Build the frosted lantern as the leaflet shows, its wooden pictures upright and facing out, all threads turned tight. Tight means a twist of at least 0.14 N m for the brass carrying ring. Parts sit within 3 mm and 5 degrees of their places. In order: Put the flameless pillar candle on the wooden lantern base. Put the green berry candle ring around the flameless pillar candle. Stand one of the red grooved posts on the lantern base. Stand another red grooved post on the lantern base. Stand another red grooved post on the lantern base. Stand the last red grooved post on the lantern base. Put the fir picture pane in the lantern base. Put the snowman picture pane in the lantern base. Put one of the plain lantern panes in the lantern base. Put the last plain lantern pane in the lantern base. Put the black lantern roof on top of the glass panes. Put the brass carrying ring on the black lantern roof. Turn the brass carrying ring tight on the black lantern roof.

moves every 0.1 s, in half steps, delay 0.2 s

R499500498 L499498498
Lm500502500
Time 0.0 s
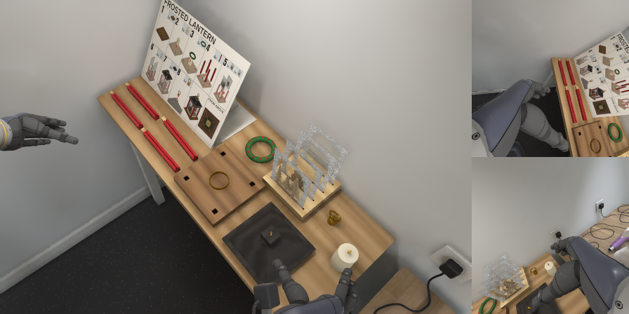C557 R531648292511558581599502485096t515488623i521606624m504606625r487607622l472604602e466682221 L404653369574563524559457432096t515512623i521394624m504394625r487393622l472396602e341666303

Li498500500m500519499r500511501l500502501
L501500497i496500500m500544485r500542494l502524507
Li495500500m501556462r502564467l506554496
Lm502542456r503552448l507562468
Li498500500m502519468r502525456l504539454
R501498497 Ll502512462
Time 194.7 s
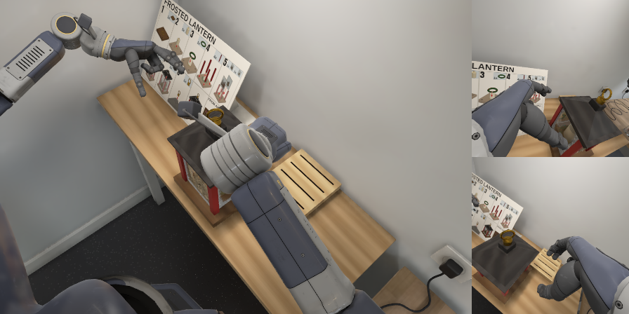C557 R507636340482596522562494578060t515509624i524584626m506584626r490540566l478539560e542619246 L452651408557555439424508436096t515510624i524397625m506396625r490460566l478461559e353645366

hold
hold
hold
R500500497501500501500 L500498497
hold
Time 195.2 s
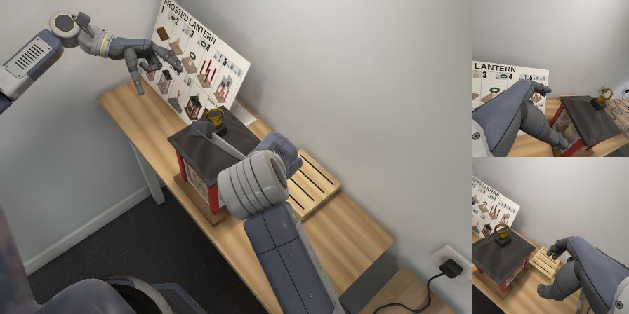C557 R509636337481596522562494579060t515509624i524584626m506584626r490540566l478539560e541620242 L452651409557555439424508436096t515510624i524397625m506396625r490460566l478461559e353645367

R500500497500500500500
hold
R499498499
hold
hold
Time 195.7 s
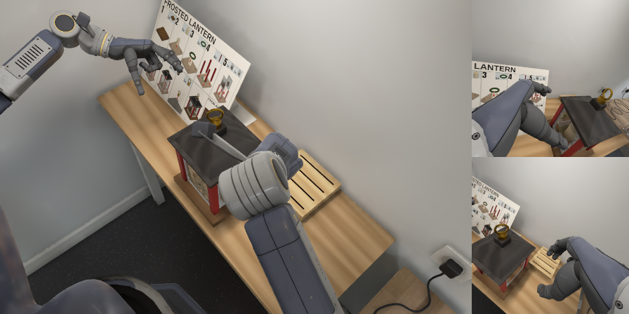C557 R509637337481596523562494579060t515509624i524584626m506584626r490540566l478539560e541620242 L452651409557555439424508436096t515510624i524397625m506396625r490460566l478461559e353645367

hold
hold
hold
hold
hold
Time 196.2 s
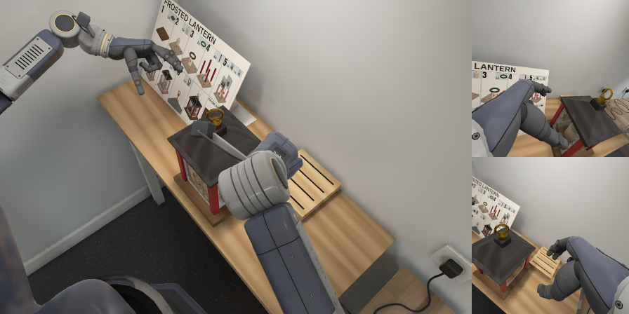C557 R509636337481596523562494579060t515509624i524584626m506584626r490540566l478539560e541620242 L452651409557555439424508436096t515510624i524397625m506396625r490460566l478461559e353645367

hold
hold
hold
hold
hold
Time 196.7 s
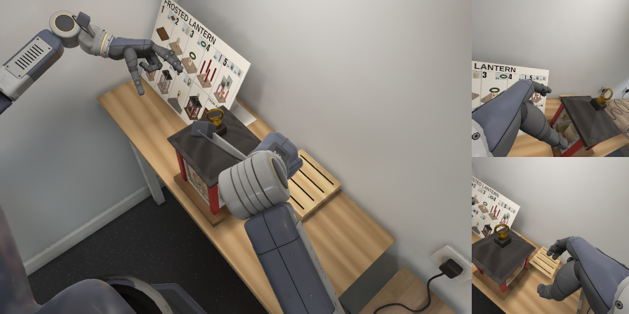C557 R509636337481596523562494579060t515509624i524584626m506584626r490540566l478539560e541620242 L452651409557555439424508436096t515510624i524397625m506396625r490460566l478461559e353645367

done
